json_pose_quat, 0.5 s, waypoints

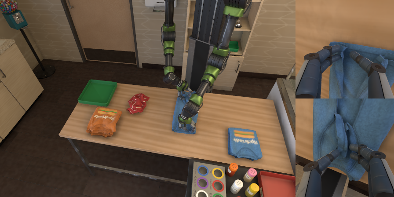R 243 72 42, -14 26 -95, 68 -67 -29, 22, tips 0 -21 146, 12 19 147, -12 19 147. L 480 253 27, -15 28 -95, 44 -84 -32, 21, tips 0 20 145, 12 -18 147, -12 -18 147. Base. Camera 1213 594 1190, -49 -48 -73, -65 76 -6
{"right": {"position": [0.243, 0.072, 0.042], "rotation": [0.150, -0.914, -0.375, 0.015], "gripper": 0.022, "thumb": [0.000, -0.021, 0.146], "index": [0.012, 0.019, 0.147], "middle": [-0.012, 0.019, 0.147]}, "left": {"position": [0.480, 0.253, 0.027], "rotation": [0.159, -0.957, -0.239, 0.041], "gripper": 0.021, "thumb": [0.000, 0.020, 0.145], "index": [0.012, -0.018, 0.147], "middle": [-0.012, -0.018, 0.147]}, "base": [0.000, 0.000, 0.000]}

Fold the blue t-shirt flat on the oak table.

{"right": {"position": [0.254, 0.047, 0.047], "rotation": [0.030, -0.939, -0.343, 0.005], "gripper": 0.023, "thumb": [0.000, -0.021, 0.145]}, "left": {"position": [0.492, 0.231, 0.029], "rotation": [0.011, -0.969, -0.246, 0.002]}}
